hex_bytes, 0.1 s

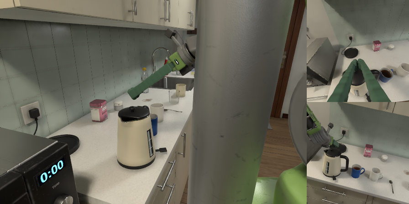R -69 193 660, -74 60 31, 36 -3 93, 0. Camera 469, -1 33 94, 100 2 0

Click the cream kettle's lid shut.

7C27A3829800800800FF8
